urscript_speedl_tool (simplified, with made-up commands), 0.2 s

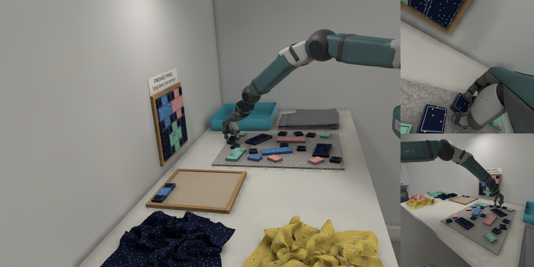R 87 494 1409, 1 100 0, -67 0 74, 21, tips 15 21 124, 15 71 126, 6 43 74. Base. Camera 518, -3 30 95, 99 10 0

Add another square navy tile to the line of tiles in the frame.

speedl(in_tool([0.000, 0.000, 0.000, 0.00, 0.00, 0.00]), a=5)
rq_move(215)
set_thumb([-0.002, 0.006, 0.000])
set_index([0.000, -0.015, 0.000])
set_middle([0.000, 0.000, 0.000])
set_base([0.000, 0.000, 0.00])
